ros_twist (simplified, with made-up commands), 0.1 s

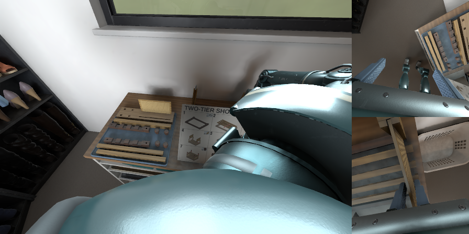R 181 -735 126, 0 0 -100, -77 -64 0, 20. L 526 169 436, 0 0 -100, 0 -100 0, 110. Base. Head -42 47. Camera 88 -53 612, 51 -46 -73, -67 -74 0

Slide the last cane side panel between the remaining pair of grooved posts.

right_twist: {linear: {x: 0.000, y: 0.000, z: 0.069}, angular: {x: 0.00, y: 0.00, z: 0.00}}
right_gripper: {position: 0.020}
left_twist: {linear: {x: 0.000, y: 0.000, z: 0.000}, angular: {x: 0.00, y: 0.00, z: 0.00}}
left_gripper: {position: 0.110}
cmd_vel: {linear: {x: 0.000, y: 0.000}, angular: {z: 0.00}}
head: {pan: 0.00, tilt: 0.00}
